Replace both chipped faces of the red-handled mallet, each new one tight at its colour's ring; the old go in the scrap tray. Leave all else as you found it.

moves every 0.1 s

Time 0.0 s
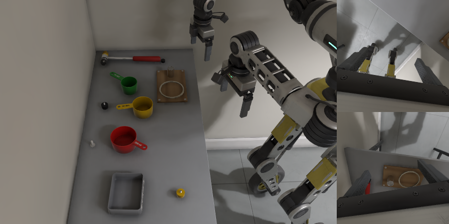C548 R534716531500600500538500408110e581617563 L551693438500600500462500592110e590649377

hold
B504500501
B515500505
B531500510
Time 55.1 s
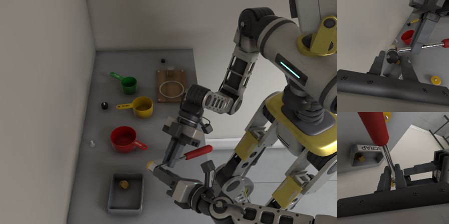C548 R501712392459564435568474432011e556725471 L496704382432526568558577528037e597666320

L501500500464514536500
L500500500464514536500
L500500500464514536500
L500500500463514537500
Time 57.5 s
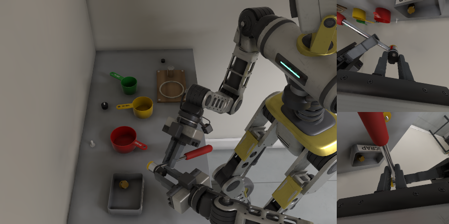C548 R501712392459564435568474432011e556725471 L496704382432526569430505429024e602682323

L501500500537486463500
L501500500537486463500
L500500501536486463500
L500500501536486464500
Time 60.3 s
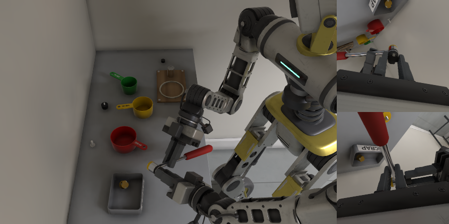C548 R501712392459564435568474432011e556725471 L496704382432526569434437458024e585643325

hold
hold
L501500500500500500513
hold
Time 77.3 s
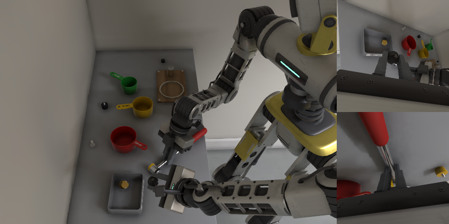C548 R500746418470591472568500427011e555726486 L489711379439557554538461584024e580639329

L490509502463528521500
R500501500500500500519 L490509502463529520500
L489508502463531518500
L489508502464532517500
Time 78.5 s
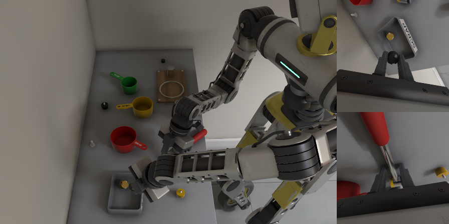C548 R500746418470591472568500427030e555726486 L475722382456585529547549427024e562640349

L489508501471542508500
L490508502472543507500
L490507501474542505500
L491507501477539503500
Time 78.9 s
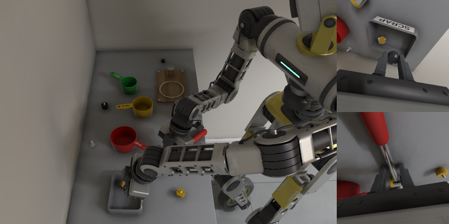C548 R500746418470591472568500427030e555726486 L471726382463591518487514402024e557647356

L493505501483530502500
L496503501489520502500
L498501500494510501500
hold
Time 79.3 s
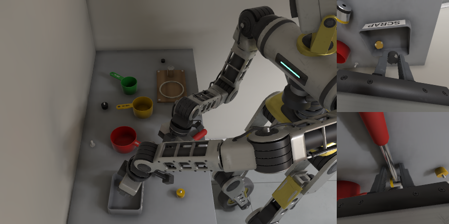C548 R500746418470591472568500427030e555726486 L469727382465593514462500408024e555650360

hold
hold
R502495502 L499506501
R503488504 L498514501
R503479509 L497525502500501500500
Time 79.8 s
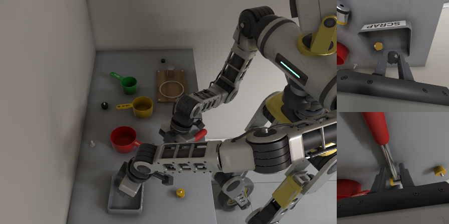C548 R500743419470591472568500427030e555726487 L469730383466593514462500407024e554653361

R499472515 L496531501
R487473524 L496528501
R473478532 L497521501
R463484537 L498512501
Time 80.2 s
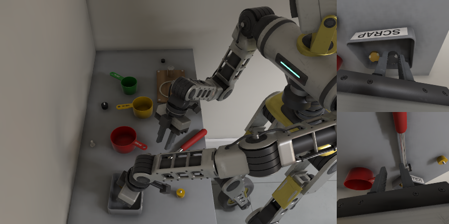C548 R495732429470591472568500427030e549725490 L467741383466593514461500408024e553664367

R458487538 L499505500500500500510
R456488539 L499501500500500500504
R456488539501500500500 L500501501500500500507
R456488539
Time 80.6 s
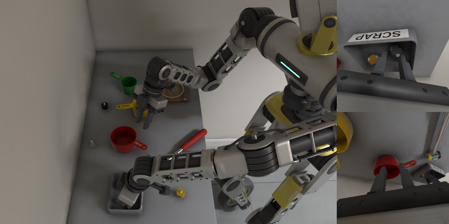C548 R476727446471591472569500427030e538720497 L467743383466593514461500408028e553665368

R457488539501499500503e477485512 L501498499
R460491537503493501500 L502492499
R463496534507486501508 L503485499
R469504531513473501500 L504473498
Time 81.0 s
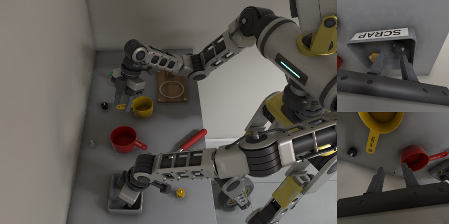C548 R459723463474593474576503435041e528711504 L468739383465593514461500408036e553661365

R474510528518461500508 L507463496502500501500
R477513526519454499500 L514461493507502503503
R478514525518451498508 L521464491513504506506
R479514525516451496500 L528470489519507509500
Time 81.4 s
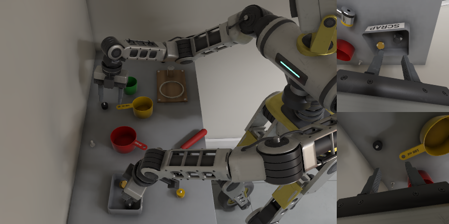C548 R448729474489599487599511497057e516698510 L474724380461589524459507409042e560648350

R480512524514454495503 L533474487524509511504
R485509518510465495500 L536476485526509512500
R490506511506477496500 L537476483526509513504
R495503505503488499500 L537476483527509514500
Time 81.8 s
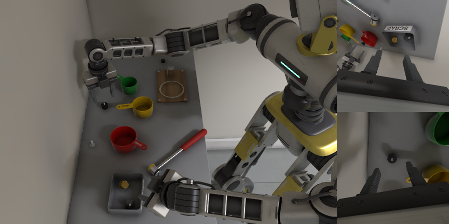C548 R441733482500600499587500549060e508688507 L489712374453566558445529422050e582657326

L537476482527508514503
R500501500500500500500 L537476481526508513500
L535477482524508513500
L527483485518506510500
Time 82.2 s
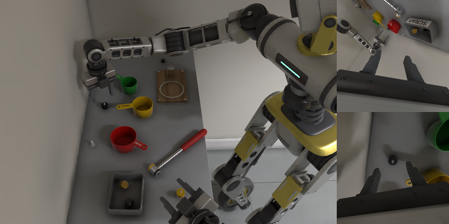C548 R441733483501600500585499552060e508688506 L504701367452530582429542443053e602672319

L517489490512504506500
L508495496507502503500
hold
hold
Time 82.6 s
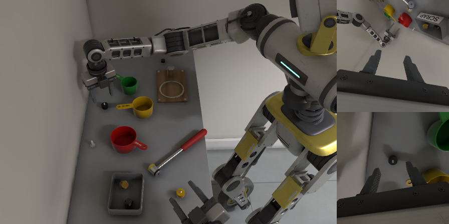C548 R441733483500600500585500552060e508688506 L509698364453517587425544451053e606675319

L500500500
R500501500500500500494
R500505500
R500510501500500500488
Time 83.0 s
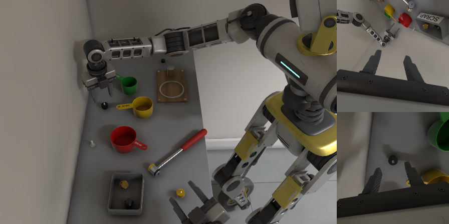C548 R441734483500600500585500552054e508688506 L509698364453517587425544451053e606675319

R500517502
R500523502500500500496
R500523502
R499519501
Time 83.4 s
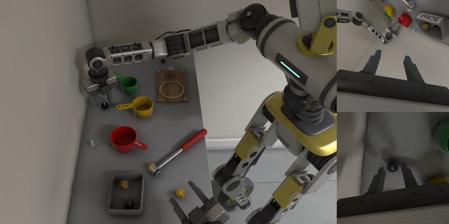C548 R441743484501600500585499552038e509690505 L509698364453517587425544451053e606675319

R499512500
R500507500
R500503500
hold
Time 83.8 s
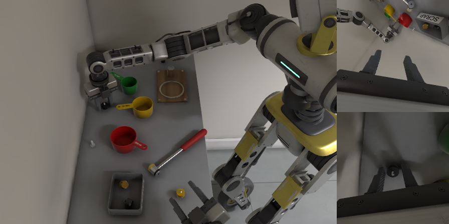C548 R441746484500600500585500552038e509691504 L509698364453517587425544451053e606675319

hold
R500500500500500500493
hold
hold
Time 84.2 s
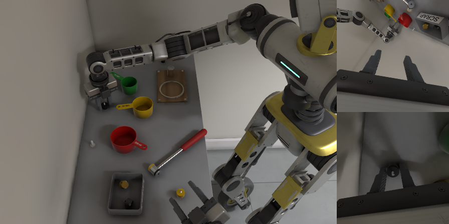C548 R441746484500600500585500552031e509691504 L509698364453517587425544451053e606675319

hold
R500500500500500500469
hold
hold
hold
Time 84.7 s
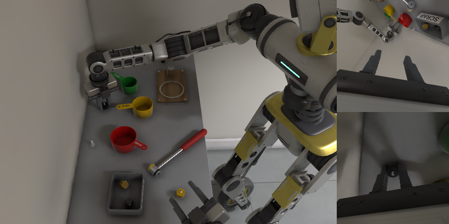C548 R441746484500600500585500552024e509691504 L509698364453517587425544451053e605675319

R500496500 L495502509
R500490500 L491503517
R500479499499500500500 L489504520
R502469495498499499500 L490504518e489500503
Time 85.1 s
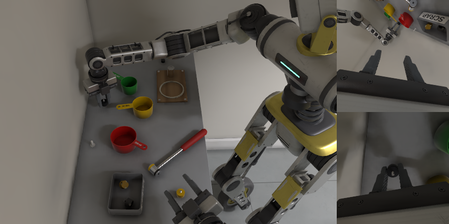C548 R441740483500600499585500552024e509690506 L505700371453517587425544451053e602677321

R509466485494496497500 L494502511e493499502
R517470472488492495500 L498500504
R525478459482488492500
R530485449478486491500
